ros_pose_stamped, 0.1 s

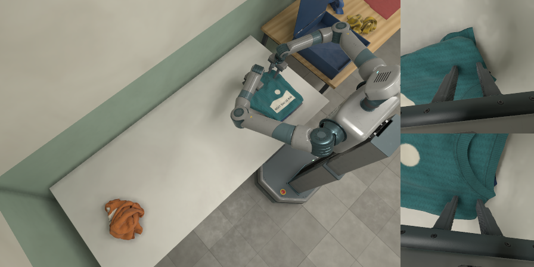R 601 -177 864, 0 0 -100, 100 1 0, 43. L 605 48 862, 0 0 -100, 100 1 0, 43. Base. Camera 172 893 2425, 26 -23 -94, -67 -75 -1
right_pose: {position: {x: 0.6010, y: -0.1773, z: 0.8644}, orientation: {x: -0.704, y: -0.710, z: 0.000, w: 0.002}}
right_gripper: {position: 0.0430}
left_pose: {position: {x: 0.6055, y: 0.0484, z: 0.8619}, orientation: {x: -0.705, y: -0.709, z: 0.002, w: 0.001}}
left_gripper: {position: 0.0432}
base: {forward: 0.0000, left: 0.0000, turn_left: 0.000}

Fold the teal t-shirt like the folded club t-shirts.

right_pose: {position: {x: 0.6016, y: -0.1768, z: 0.8625}, orientation: {x: -0.704, y: -0.710, z: 0.000, w: 0.002}}
left_pose: {position: {x: 0.6053, y: 0.0486, z: 0.8589}, orientation: {x: -0.705, y: -0.709, z: 0.002, w: 0.001}}
base: {forward: 0.0002, left: 0.0000, turn_left: 0.000}
